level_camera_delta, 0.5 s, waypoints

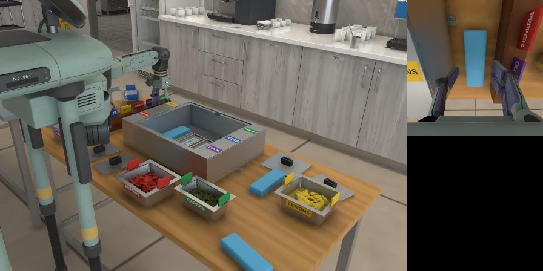R -193 663 1677, -1 100 1, -74 -1 68, 68. Base. Camera 750, 1 44 90, 100 -2 0

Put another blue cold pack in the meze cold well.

R500557500500500499500 B500500500
